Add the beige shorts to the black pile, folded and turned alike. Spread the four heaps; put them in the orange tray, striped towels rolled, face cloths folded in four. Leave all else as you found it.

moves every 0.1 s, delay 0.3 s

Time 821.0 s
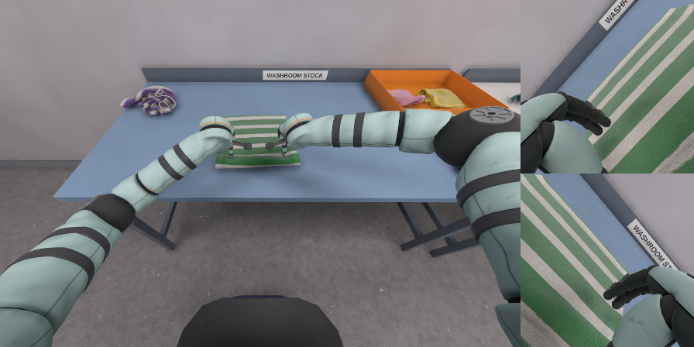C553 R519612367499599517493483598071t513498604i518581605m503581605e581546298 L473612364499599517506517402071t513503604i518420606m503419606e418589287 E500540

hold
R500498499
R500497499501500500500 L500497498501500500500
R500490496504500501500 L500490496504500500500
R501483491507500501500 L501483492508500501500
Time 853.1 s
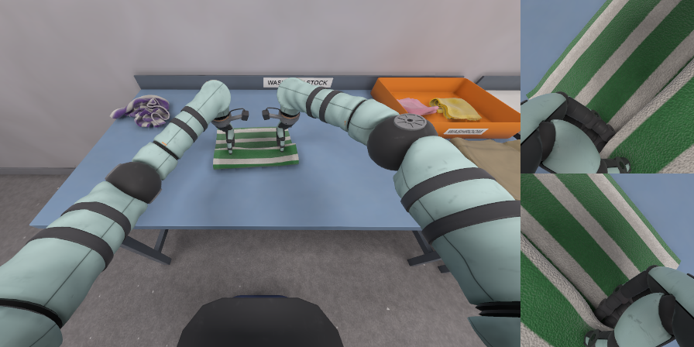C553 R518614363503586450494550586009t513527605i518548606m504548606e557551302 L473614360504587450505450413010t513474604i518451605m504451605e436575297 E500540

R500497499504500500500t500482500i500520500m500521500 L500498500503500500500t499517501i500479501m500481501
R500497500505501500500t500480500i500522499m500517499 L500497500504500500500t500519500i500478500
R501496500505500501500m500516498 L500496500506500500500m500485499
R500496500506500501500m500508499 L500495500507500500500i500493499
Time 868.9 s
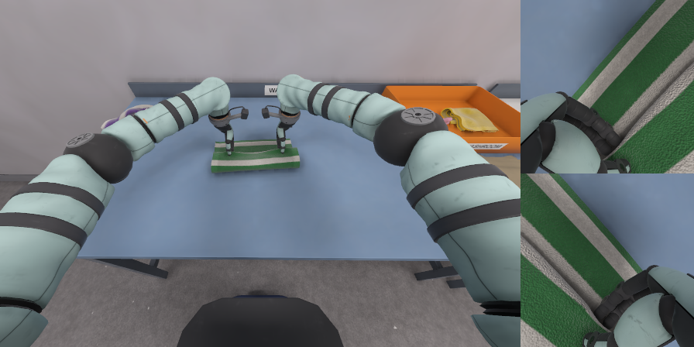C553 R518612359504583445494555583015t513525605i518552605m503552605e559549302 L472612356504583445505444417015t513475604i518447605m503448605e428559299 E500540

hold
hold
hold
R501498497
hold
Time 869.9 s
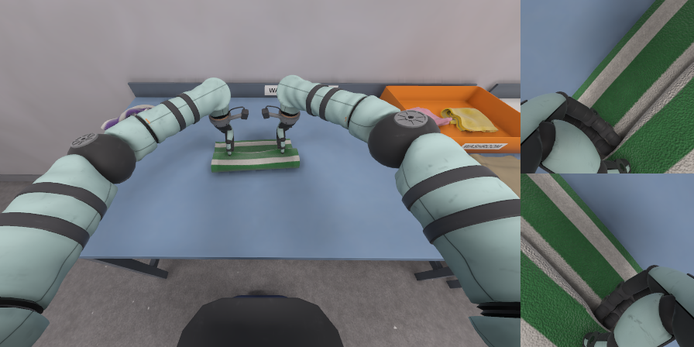C553 R518613360504583444494556583015t513525605i518552605m503552605e557550302 L472613357503583444505444417015t513475604i518448605m503448605e430560300 E500540

R500498498502500500500t499491500i500510501m500510501 L500498499502500500500t500510501i500490501m500490501
R501498498505500500500t500482500i500519501m500518501 L499497499504500500500t500518501i500481501m500482501
R501497498507500500500t500481500i500520500m500520500 L499497499506500500500t500519500i500480500m500480500
R501496499508500501500e510492501 L500496499508500500500
R501495499508500501500 L500495499509500501500m500493499
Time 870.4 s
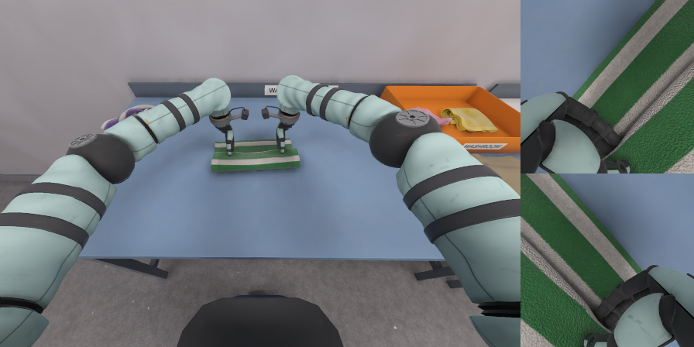C553 R518613360504584445494555583020t513523605i518555605m503555605e557550302 L472613357503584445505445416019t513477604i518445606m503445606e429560300 E500540

R500494499510500501500 L501495499510500501500
R500494499511501501500 L500494500511500500500
R501494499512501501500 L500493499512500500500
R501493499513500501500 L500492499513500501500
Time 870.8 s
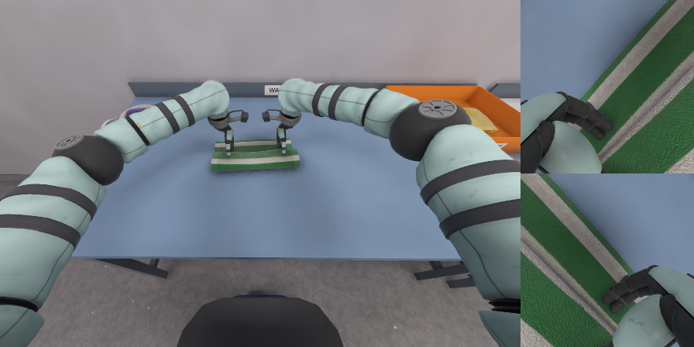C553 R518612360503590456494545589057t513505605i518574606m503574606e564545301 L472612357503590456506455411056t513495605i518426606m503426606e424560298 E500540

R500491499513500501500 L500491499513500501500
R500490498513500501500 L500491498513500501500
R501489496514500501500 L500490495514500501500
R501488493515500501500 L500488493515500501500
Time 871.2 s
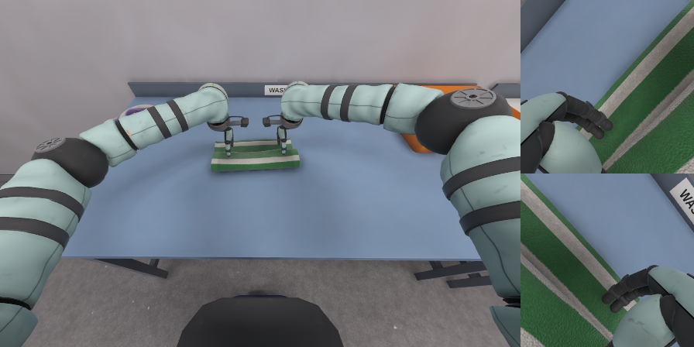C553 R518610361502596473494527596059t513504605i518575605m503575606e571540300 L472610358502596473506473404058t513496604i518426606m503425605e417559297 E500540

R500490491513500501500 L501490492513500500500
R500492490510500500500 L501492491510500500500
R501494491508500500500 L501493491509500501500e494498498
R501494491508500501500 L501494491509500501500
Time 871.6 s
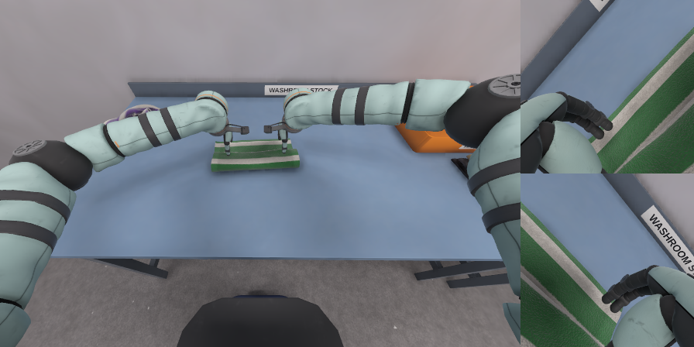C553 R519606361500600495494505600059t513504605i518575605m503575606e578535298 L472606358500600495506495400058t513496604i518426606m503425605e411559294 E500540

R501495489510500501500e505498498 L501495489509500500500
R501497487511500500500 L501497487510500500500
R501498486511500500500 L500498486511500501500
R501498487510500501500 L500498487510500501500
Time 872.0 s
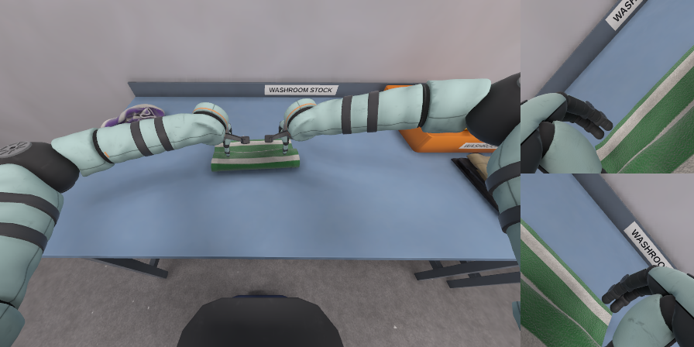C553 R519603357499600509494491599059t513504605i518575605m503575606e582533296 L472603355499599510506510401058t513496604i518426606m503425605e407558293 E500540

R500498492506500501500 L501499492506500501500
hold
hold
hold
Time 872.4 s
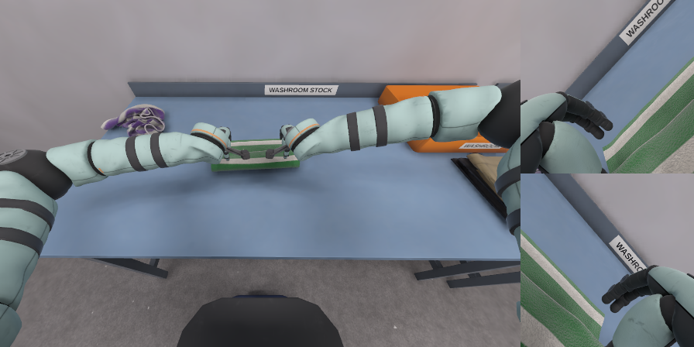C553 R519602353498597526494474596059t513504605i518575605m503575606e585533296 L473602350499597526506526404058t513496604i518426606m503425605e404561291 E500540

hold
hold
hold
R500499500
hold
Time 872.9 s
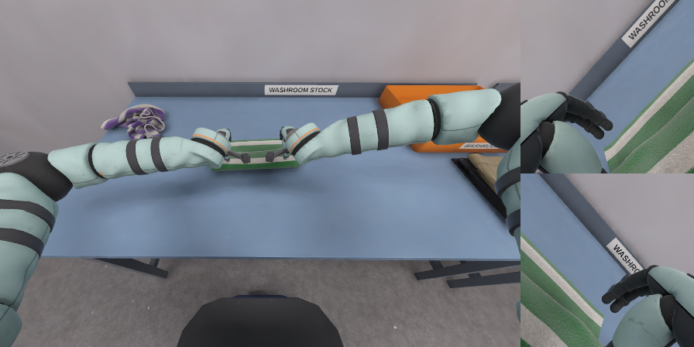C553 R519602352498596527494473596059t513504605i518575605m503575606e585534296 L473602349498596528506528404058t513496604i518426606m503425605e404562291 E500540

hold
hold
R501500492506500500500 L501500493506500500500
R501502487512500500500 L501502487512500501500
R501504485514500501500 L501503484514500501500
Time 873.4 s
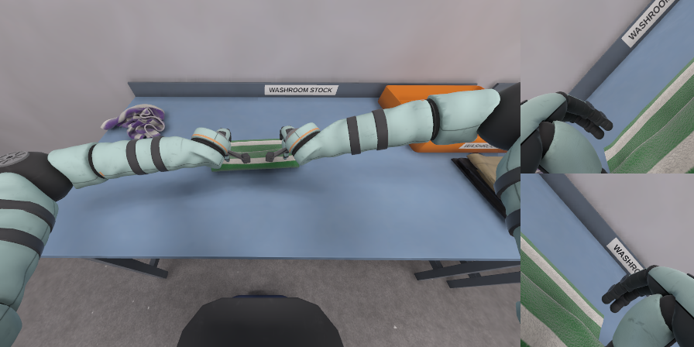C553 R519602353498596527494473596059t513504605i518575605m503575606e585534296 L473602349498596527506528404058t513496604i518426606m503425605e404562291 E500540

R501503485513500501500 L501503485513500500500
R500502491508500501500 L501502491508500500500
R500500497
hold
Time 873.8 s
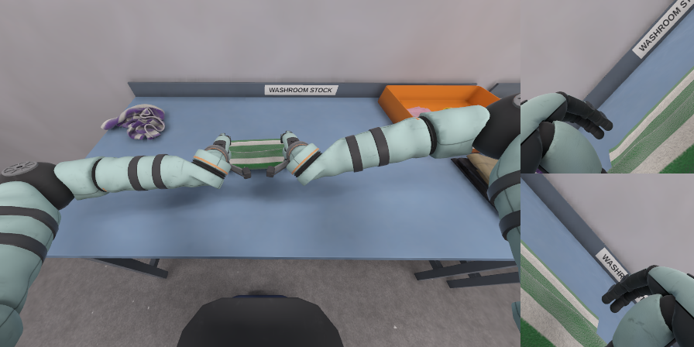C553 R519604348497590543494457590059t513504605i518575605m503575606e587538296 L473603345497590543505543410058t513496604i518426606m503425605e403566289 E500540

R500499499
hold
hold
R500498498 L500498498 B501500500
R500498495 L500498496e501497501 B503500500
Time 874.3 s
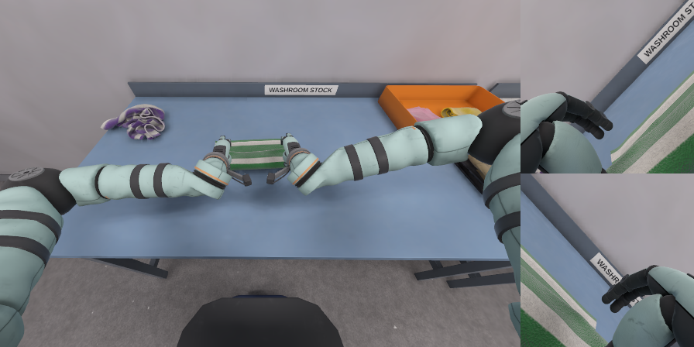C553 R519604347497588547495453588059t513504605i518575605m503575606e587541296 L473604344497588547505547412058t513496604i518426606m503425605e402569288 E500540

R501499493 L500499493 B506500500
R501500491 L500499491 B508500500
R500499489e499499500 L500499489 B511501499
R500498487 L500498487 B513501499
R499499487 L500498486 B514500500
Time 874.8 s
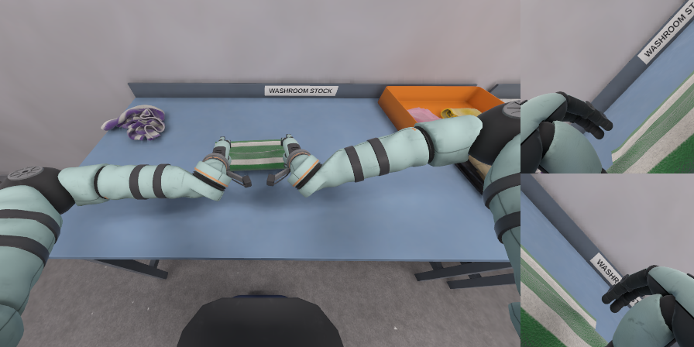C553 R519604346497588547495453588059t513504605i518575605m503575606e588542296 L473604343497588547505547412058t513496604i518426606m503425605e402569289 E500540

R500499486 L501499486 B514500500
R501498486 L502499486 B513501499
R501498487 L501498487 B512501499
R500498488 L500498488 B510500500
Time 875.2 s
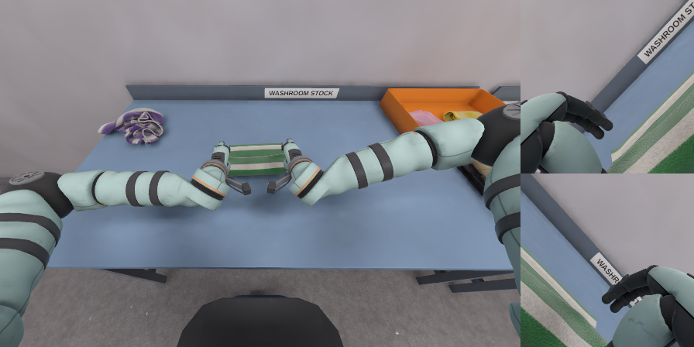C553 R519605341497588547495453588059t513504605i518575605m503575606e588542296 L473604337497588547506547412058t513496604i518426606m503425605e402571287 E500540

R500499491 L500499491e501501501 B508500500
R500499494e498498501 L501498494e501499502 B505500500
R500498497 Le501499501
hold
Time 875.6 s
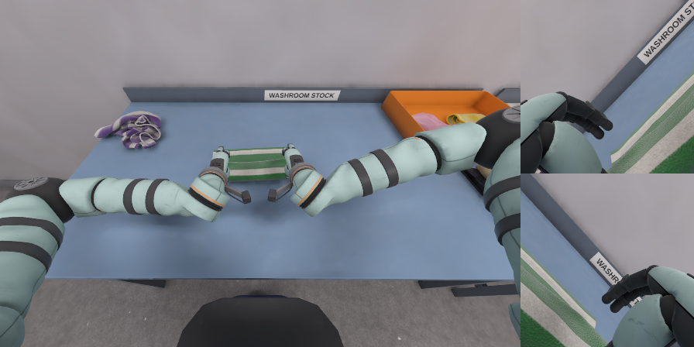C553 R520604335497588547495453588059t513504605i518575605m503575606e589543295 L474604332497588547505547412058t513496604i518426606m503425605e401574285 E500540

hold
hold
hold
R500505499501500500500 L500505499501500500500
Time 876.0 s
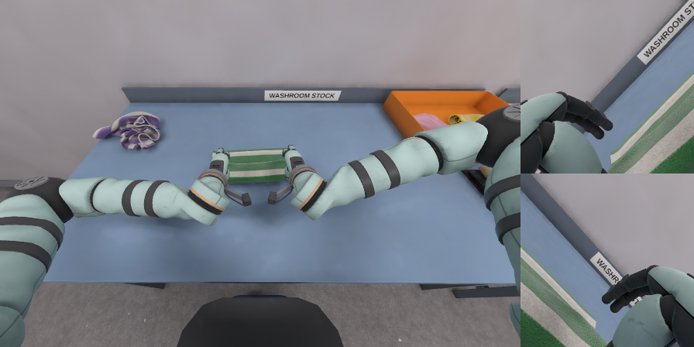C553 R519604334497588547495453588059t513504605i518575605m503575606e589543295 L474604331497588547505547412058t513496604i518426606m503425605e401573286 E500540

R500510498502500500500 L500510497502500500500
R500512497502499500500 L500511497502500500500
R500512498502499500500 L500512498502499500500
R500515500e495511502 L499515500
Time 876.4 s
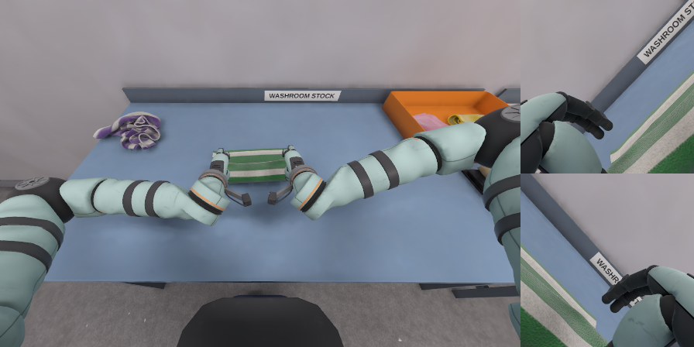C553 R519605334497588547495452588059t513504605i518575605m503575606e588544295 L473605331497588548505548412058t513496604i518426606m503425605e401574286 E500540

R499515501e494510502 L499515502
R500509500e496507501 L500509501
R500502499
hold
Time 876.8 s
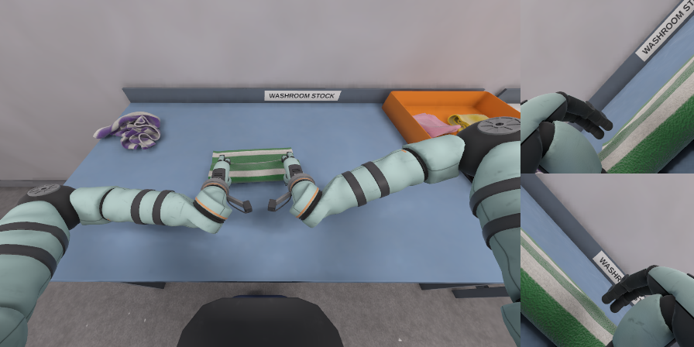C553 R519611334496587550494450587059t513504605i518575605m503575606e587549296 L473611330497587550506550413058t513496604i518426606m503425605e402578284 E500540

hold
hold
hold
hold
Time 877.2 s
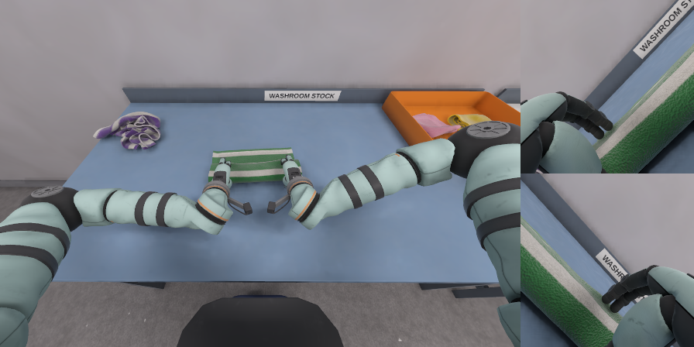C553 R519614334496587549494450587058t513505605i518575605m503575606e587551296 L473614331497587550506550414058t513496604i518426606m503425605e402579284 E500540

L500499500
Rt500498500
Rt500498499
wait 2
R500499500t500505500i500495500m500494500 L500499500t500493500i500504500m500506500
R500499501t500511501i500489500m500489500 Lt500487500i500509500m500511500
R500500501t500513501i500489500m500488500 L500500501t500487500i500510500m500512500
R500500500t500502500i500499500m500499500 Lt500495500i500510500m500505500
R500499500t501512498i500494499m500496499 L500499500t500497500i500505500m500505500
R500499500t502526492i500483496m500491497 L500499500t500501500i500502500m500501500
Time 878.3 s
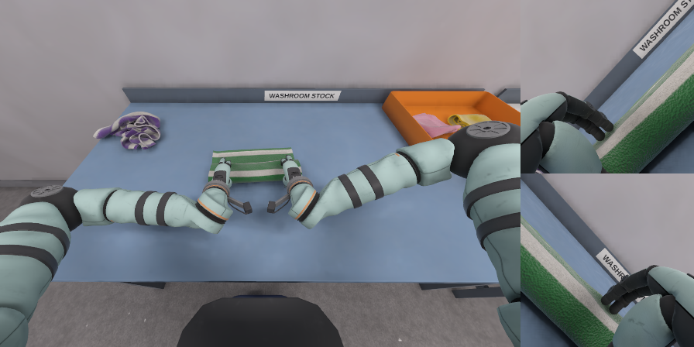C553 R519615334496587549494450587050t513508604i518570606m503570606e587551296 L473615332497587550506550413049t513491604i518429606m503430605e402578284 E500540

R500500501t504539484i499473492m500485495 L500500501t501486497i500509498m500506499
R500500501t503532486i499477493m500486496 L500500501t502472492i500518495m500510497
R500500500t502518493i500485495m500491498 Lt503470490i499520494m500511497
R500500500t501510498i500489498m500494500 L500500500t501483494i499512496
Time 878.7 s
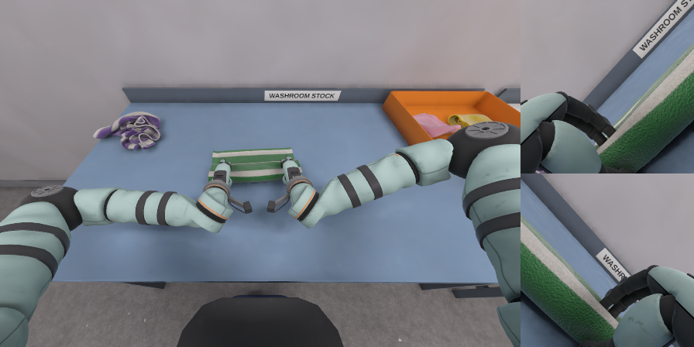C553 R519615335496587550494450587028t513522603i518561605m503563605e587551296 L473615332497587550506550414034t513484605i518438606m503438605e402578284 E500540

R500500501t500505500i500493499m500495500 L500500501t500493498i500508498m500505499
R500500501t499502500i500495499m500496500 L500500501t500498500i500505499m500503500
Rt499501500i500495499 Lt500500501i500504500
Rt499500500i500496500m501497500 Lt499501501i500503500m500502501
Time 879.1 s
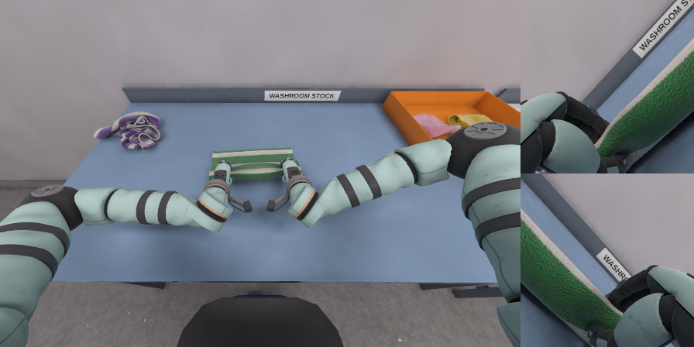C553 R519615336496587550494450586011t515532601i518555604m503556604e586551297 L473616333497587550506550414012t514469602i517446604m503444604e402578284 E500540

Rt499500501i500498500 Lt499501501i500502500
Rt499499501m500498500 Lt499500500
Ri500499500 Lt499500500
Li500501500
Lt499500500
Rt499501500
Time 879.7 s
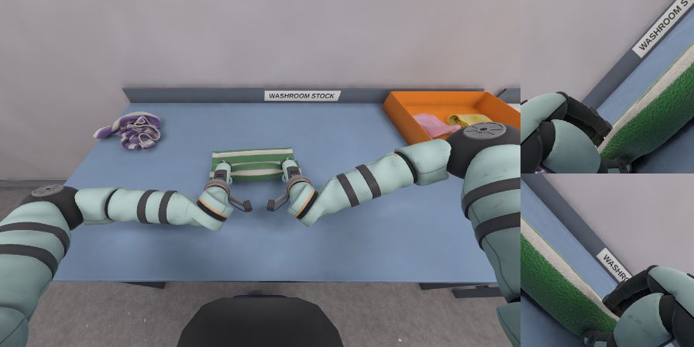C553 R519616336496587550494450586018t514525605i517555605m503555605e586551297 L473616333497587550506550414017t513475604i517446605m503445605e402578285 E500540

R500499500 L500498500
R500496502496500500500i500499500 L500495502496500500500e500490504
R500492504491500499500 L500492503491500500500t500499500e499484506
R500491504489500499500 L500490504489500499500e499484506
R500490504489500499500 L500490504490500499500
R500489504490500499500 L500490504490501499500
R500489504490500499500 L500489505489500499500
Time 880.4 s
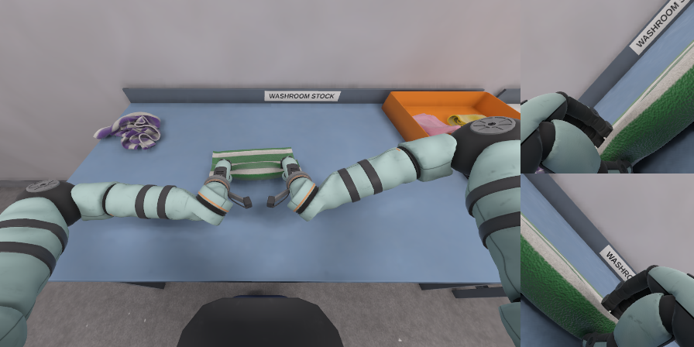C553 R519615337497590544494456590019t514523605i517555605m503554605e586548297 L473615334497590544506544410018t513477604i517446605m503446605e402575286 E500540

R500490506489500499500 L500490506489500500500t499499500
R499491508488500500500 L499491508489500500500
R499492509488500500500e494485500 L499491509488500499500
R500492509488500499500 L500492509488500499500
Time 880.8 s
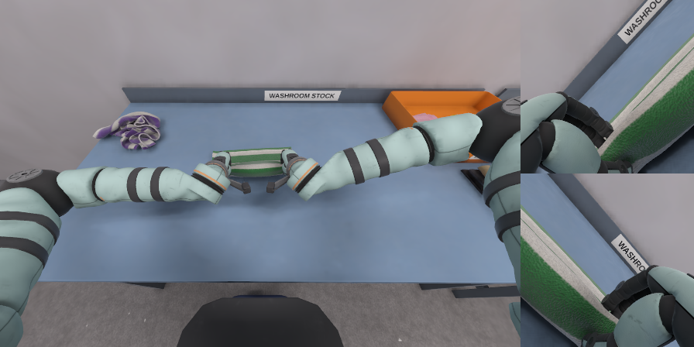C553 R519611339498596529493471596019t514523605i517555606m503554605e587540296 L473611336498596529507529404019t513477605i517446605m503446605e402569288 E500540

R499491509488500499500 L500492509488500499500
R499492509488500499500 L499492509488500499500
R500494510489500499500 L499494509489500499500
R500497511490500499500 L500497510490500499500
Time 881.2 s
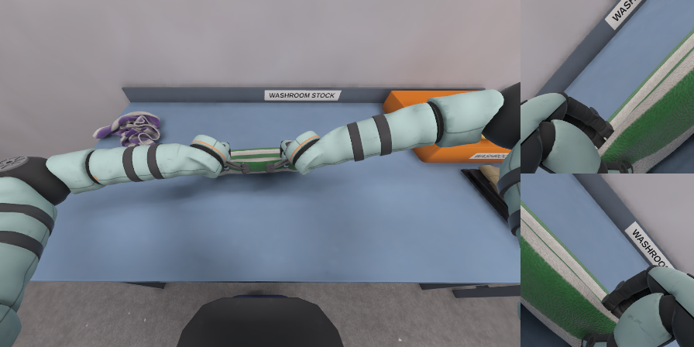C553 R519608342499599510493489599019t513523605i517555606m503554605e585532295 L473608339499599511507511401019t513478605i517446605m503446605e403563290 E500540

R499499511491500499500 L500499511491500499500
R499499510491500500500 L499499511491500499500
R500499510491500500500 L499499510491500500500
R500500510491500499500 L499499509492500500500
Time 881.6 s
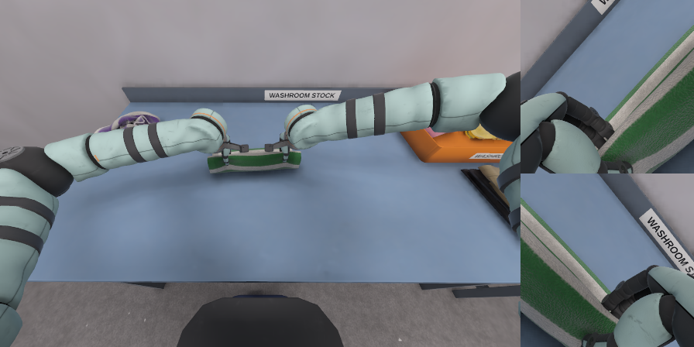C553 R518606347501600493493507600019t513523605i517555606m503554605e582530296 L473606344501600493507493400019t513478605i517446605m503446605e405559292 E500540

R500499505 L500499505495500500500
R500498500499500500500 L500498501
hold
hold
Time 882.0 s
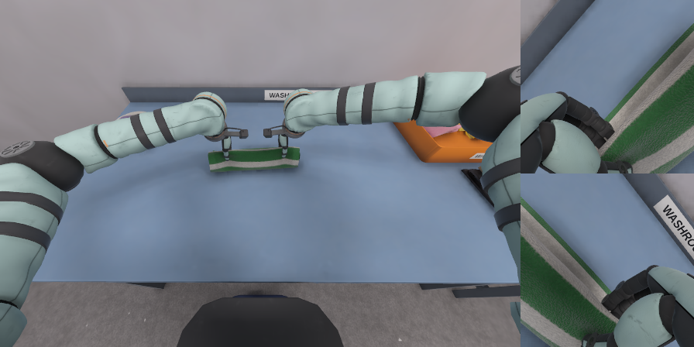C553 R518607351502598478493522597019t513523605i517555606m503554605e577532298 L472607348501598479507479402019t513478605i517446605m503446605e409558294 E500540

R500499499
hold
R500500503497500500500 L500500503497500500500
R500501508492500499500 L500501509492500499500
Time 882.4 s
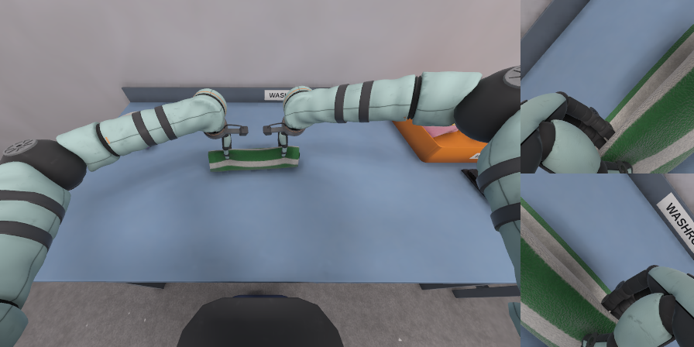C553 R518606351502597477493523597019t513523605i517555606m503554605e577532298 L472606349501597478507478403019t513478605i517446605m503446605e410558294 E500540

R500501512489500499500 L499501513489500499500
R499501514488500499500 L499502513488500499500
R499503512490500499500 L500502512490500499500
R499503510492500500500 L499502510492500500500
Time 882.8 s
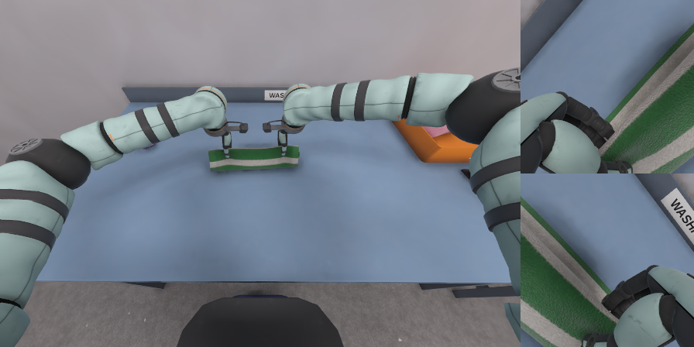C553 R518607353502596472493529596019t513523605i517555606m503554605e575534299 L472607351502596472507472404019t513478605i517446605m503446605e412558295 E500540

R500503508494500500500 L499503508494500500500
R500503508494500499500 L500503508494500500500
R499504507495500499500 L500503508495500500500
R499504507 L499504507
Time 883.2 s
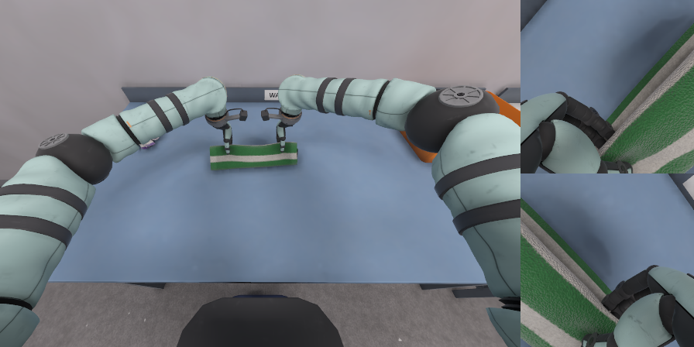C553 R518609359503590456494544590019t513523605i517555606m503554605e565541301 L472609356503590456506456410019t513478605i517446605m503446605e421558298 E500540

R500503505 L499503505
hold
L500498498501500500500
hold
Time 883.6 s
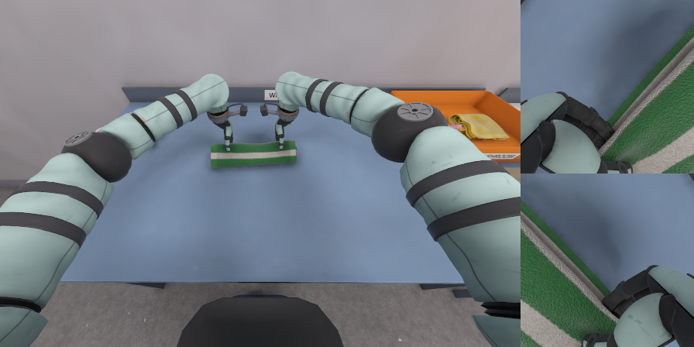C553 R517611363504586450494551586019t513523605i517555606m503554605e556547302 L471611360503586449506449414019t513478605i517446605m503446605e429559299 E500540

hold
hold
hold
R501498497
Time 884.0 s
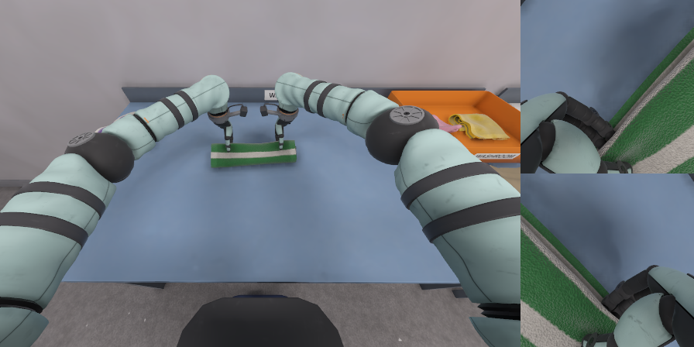C553 R517611363504587450494550586019t513523605i517555606m503554605e555548302 L471611360503587450506450414019t513478605i517446605m503446605e429559300 E500540

hold
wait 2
R501499498501500501500t499500500i500501500m500501501 L500498498501500500500t500501500i500498501m500498501
R501499498502500501500t499491501i500510501m500511502 L500498499502500500500t500509500i500489501m500489501
R500497499504500500500t499481500i500520500m500519501 L500498499504500500500t500519500i500480500m500479500
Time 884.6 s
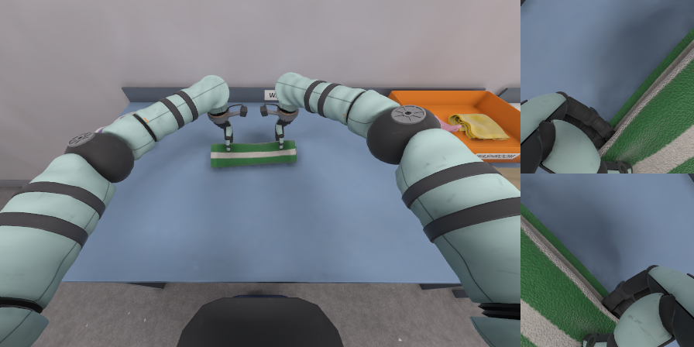C553 R517611363504587450494550586019t513523605i517555606m503554605e555548302 L471611360503587450506450414019t513478605i517446605m503446605e429559300 E500540

R500496499506500500500t500478499i500521499m500522499 L500497498506500500500t500521499i500479499m500479499
R501496498508500500500i500515499 L500496499508500501500t500515499i500485499m500485499
R501495498509500501500 L500495499509500501500
R500495499510500501500e511489498 L501495499510500500500t500503500
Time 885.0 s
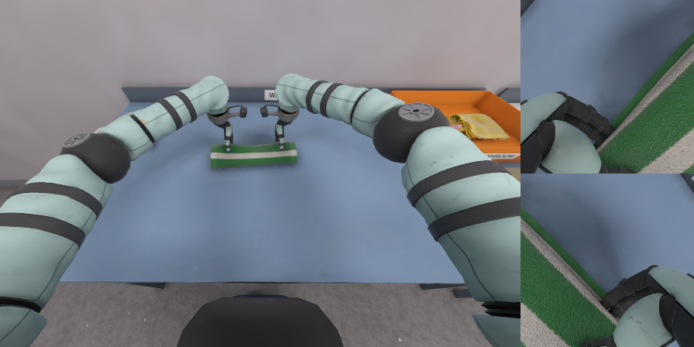C553 R517611364503589454494546589042t512513606i517568606m503567607e557547302 L471611361503589454506454411044t513489605i517432606m503432606e427559299 E500540

R500495499511500501500t500499500 L500494499511500500500
R500493499511500501500 L499493499511500501500
R500492499511500501500 L500493499511500501500
R501492499511500501500 L501492499511500500500
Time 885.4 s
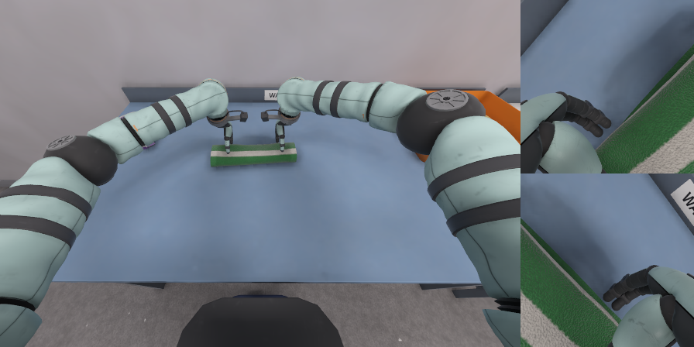C553 R517610364503595468494533594066t513500604i518578605m503578605e564542301 L471610361502595468507468406065t513500604i518422605m503422605e422560298 E500540

R501491497511500501500 L501491497511500500500e491497497
R501489495511500501500 L500489495511500501500
R500488493511500501500 L500488493511500501500
R500490489511500501500 L501489490511500501500
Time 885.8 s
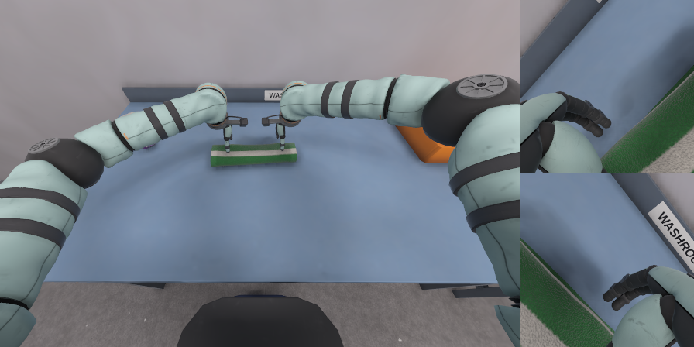C553 R517608365501599484493516599066t513500604i518578605m503578605e569536300 L471608362501599485507485401066t513500604i518422605m503422605e416560296 E500540

R501490487511500501500 L501491487511500501500
R502493486509500500500 L501494486509500500500
R501496486507500500500 L501496486506500500500
R500497491 L500497491503500501500
